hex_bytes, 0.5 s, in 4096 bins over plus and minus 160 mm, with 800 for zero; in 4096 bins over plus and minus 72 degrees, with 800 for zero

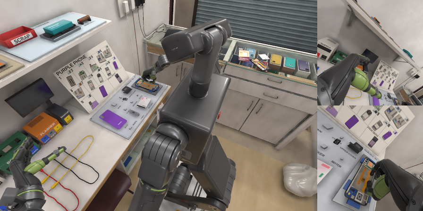R -76 731 867, -1 100 2, -89 -2 45, 8, tips 17 30 106, 18 63 108, 6 43 74, -10 40 66, -21 39 59. L -370 464 245, 19 18 97, 97 11 -21, 96, tips 15 12 123, 21 -106 124, 4 -106 125, -13 -107 122, -28 -104 102. Base. Camera 773, -1 75 66, 100 1 0

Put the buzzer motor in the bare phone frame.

8547FB8E18057FA75FEA1800800800800800800800800800800800800800800800800800800800800800000800800800800800800800800800800800800800800800800800800
